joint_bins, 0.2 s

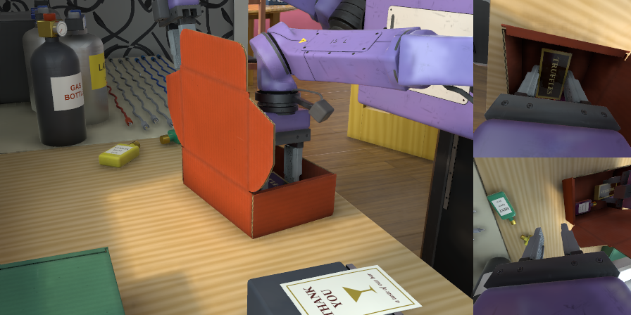R joints 134 66 61 104 -23 -105 68, 472 -271 927, 0 31 -95, -1 95 31, 36. L joints 95 19 83 99 -55 -109 25, 455 13 770, 6 11 -99, 100 0 6, 49. Torso joints 571. Base. Camera 910 651 1119, -48 -80 -36, -86 51 0

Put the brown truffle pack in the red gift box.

129 128 128 128 129 127 129 98 125 128 126 130 124 131 129 129 127 128 128 128
